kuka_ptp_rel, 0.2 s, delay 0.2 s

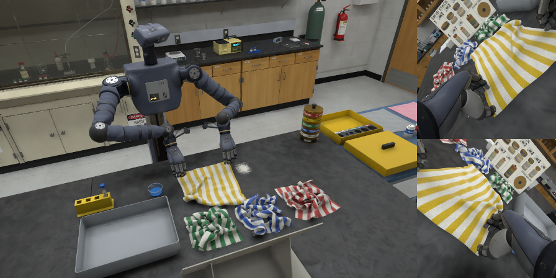R joints 74 24 -103 112 -149 80 -84, 477 -18 42, 0 0 -100, 100 5 0, 42, tips 15 18 124, 21 75 125, 4 75 125, -12 76 121, -28 77 110. L joints 17 47 -30 118 33 -70 29, 490 228 42, 0 0 -100, -97 25 0, 42, tips 15 -18 124, 21 -75 125, 4 -75 125, -13 -76 121, -28 -78 109. Torso joints 788. Base. Camera 1549 -281 899, -79 31 -52, 40 92 -5

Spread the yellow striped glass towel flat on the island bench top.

R: PTP_REL {A1 -0.98, A2 -0.47, A3 -0.66, A4 -1.04, A5 -1.17, A6 -0.65, A7 0.46}
R: GRIP(42.7)
L: PTP_REL {A1 -0.84, A2 -0.39, A3 -0.41, A4 -0.99, A5 -0.97, A6 1.45, A7 -0.12}
L: GRIP(41.5)
